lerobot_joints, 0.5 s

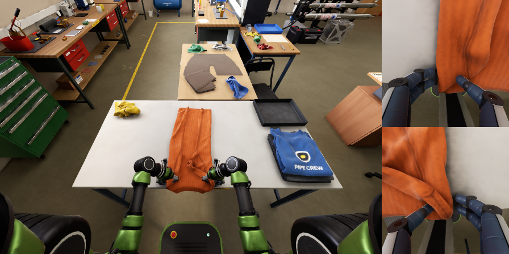R joints -3 -13 110 43 -93 98, 377 -121 23, -1 6 -100, -1 -100 -6, 39, tips 0 -29 145, 12 28 147, -12 28 146. L joints -2 -13 110 43 -94 96, 379 127 20, 0 -5 -100, 0 -100 5, 39, tips 0 29 146, 12 -28 146, -12 -27 146. Torso joints 667. Base. Head 0 52. Camera 107 0 867, 62 0 -79, 0 -100 0
{"right_j1.pos": -3.2, "right_j2.pos": -12.8, "right_j3.pos": 110.2, "right_j4.pos": 43.2, "right_j5.pos": -93.2, "right_j6.pos": 97.9, "right_grip.pos": 31, "right_thumb_x.pos": 0.0, "right_thumb_y.pos": -28.5, "right_thumb_z.pos": 145.5, "right_index_x.pos": 11.5, "right_index_y.pos": 27.6, "right_index_z.pos": 146.6, "right_middle_x.pos": -11.5, "right_middle_y.pos": 27.5, "right_middle_z.pos": 146.4, "left_j1.pos": -2.2, "left_j2.pos": -12.8, "left_j3.pos": 109.8, "left_j4.pos": 43.1, "left_j5.pos": -93.6, "left_j6.pos": 96.3, "left_grip.pos": 31, "left_thumb_x.pos": 0.0, "left_thumb_y.pos": 28.5, "left_thumb_z.pos": 145.6, "left_index_x.pos": 11.5, "left_index_y.pos": -27.7, "left_index_z.pos": 146.2, "left_middle_x.pos": -11.5, "left_middle_y.pos": -27.3, "left_middle_z.pos": 146.2, "t1.pos": 667.4, "forward.pos": 0.0, "left.pos": 0.0, "turn_left.pos": 0.0, "pan.pos": 0.1, "tilt.pos": 51.7}

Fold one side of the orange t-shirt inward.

{"right_j1.pos": -3.2, "right_j2.pos": -12.8, "right_j3.pos": 109.6, "right_j4.pos": 43.2, "right_j5.pos": -92.7, "right_j6.pos": 97.4, "right_grip.pos": 30, "right_thumb_x.pos": 0.0, "right_thumb_y.pos": -26.6, "right_thumb_z.pos": 145.5, "right_index_x.pos": 11.5, "right_index_y.pos": 25.7, "right_index_z.pos": 146.6, "right_middle_x.pos": -11.5, "right_middle_y.pos": 25.6, "right_middle_z.pos": 146.4, "left_j1.pos": -2.3, "left_j2.pos": -12.8, "left_j3.pos": 109.0, "left_j4.pos": 43.1, "left_j5.pos": -93.0, "left_j6.pos": 95.8, "left_grip.pos": 31, "left_thumb_x.pos": 0.0, "left_thumb_y.pos": 27.4, "left_thumb_z.pos": 145.4, "left_index_x.pos": 11.5, "left_index_y.pos": -26.2, "left_index_z.pos": 146.7, "left_middle_x.pos": -11.5, "left_middle_y.pos": -27.0, "left_middle_z.pos": 146.5, "t1.pos": 667.3, "forward.pos": -0.1, "left.pos": 0.0, "turn_left.pos": 0.0, "pan.pos": 0.0, "tilt.pos": 51.7}
